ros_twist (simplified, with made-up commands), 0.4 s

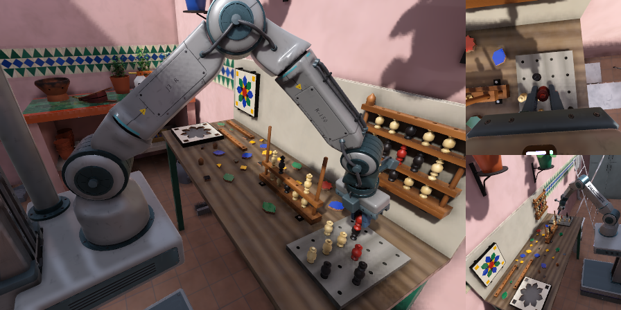R 588 -309 123, 34 -4 -94, -12 -99 0, 21. Base. Camera 48 -505 564, 50 73 -48, 83 -56 1

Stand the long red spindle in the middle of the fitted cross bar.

twist: {linear: {x: -0.087, y: 0.214, z: 0.026}, angular: {x: 0.00, y: 0.01, z: 0.02}}
gripper: {position: 0.000}
cmd_vel: {linear: {x: 0.000, y: 0.000}, angular: {z: 0.000}}
